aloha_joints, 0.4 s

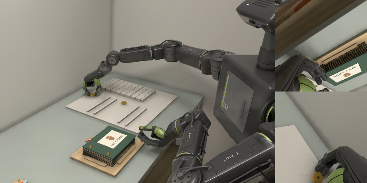R joints 73 72 -86 58 92 -40 0, 532 -614 873, 0 0 -100, 97 -24 0, 21, tips 15 25 125, 24 63 125, 6 60 126, -10 40 66, -22 39 60. L joints 60 6 -97 124 8 -86 -95, 359 -142 939, 83 -56 0, 7 10 99, 14, tips 15 -32 124, 24 -61 125, 6 -61 125, -10 -40 66, -22 -39 59. Torso joints 413. Base. Camera 567 738 1528, -18 -89 -42, -98 17 7
[1.055, 0.108, -1.692, 2.170, 0.141, -1.495, -1.663, 0.15, 0.015, -0.032, 0.124, 0.024, -0.061, 0.125, 0.006, -0.061, 0.125, -0.010, -0.040, 0.066, -0.022, -0.039, 0.059, 1.272, 1.252, -1.503, 1.015, 1.609, -0.695, -0.002, 0.22, 0.015, 0.025, 0.125, 0.024, 0.063, 0.125, 0.006, 0.060, 0.126, -0.010, 0.040, 0.066, -0.022, 0.039, 0.060, 0.413, 0.000, 0.000, 0.000]

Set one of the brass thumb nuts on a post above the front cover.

[1.055, 0.108, -1.695, 2.170, 0.134, -1.496, -1.663, 0.15, 0.015, -0.032, 0.124, 0.024, -0.061, 0.125, 0.006, -0.061, 0.124, -0.010, -0.040, 0.066, -0.022, -0.040, 0.059, 1.277, 1.255, -1.502, 1.021, 1.604, -0.700, 0.003, 0.04, 0.015, 0.034, 0.123, 0.023, 0.059, 0.124, 0.007, 0.058, 0.124, -0.010, 0.040, 0.062, -0.021, 0.039, 0.056, 0.413, 0.000, 0.000, 0.000]
